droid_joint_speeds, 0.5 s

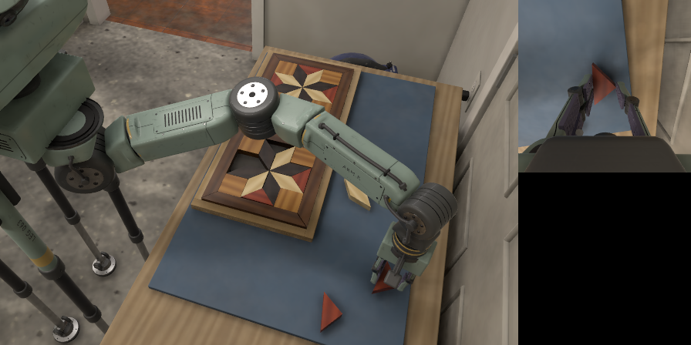R joints -32 104 96 63 -105 -91 -106, 870 7 50, 0 0 -100, 97 -24 0, 38. Torso joints 609. Base. Camera 735 -426 878, -19 58 -79, 95 31 0

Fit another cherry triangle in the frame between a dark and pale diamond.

[-0.14, 0.12, -0.07, 0.14, -0.08, -0.08, 0.16, 0.72, -0.002, 0.000, 0.000, 0.000]
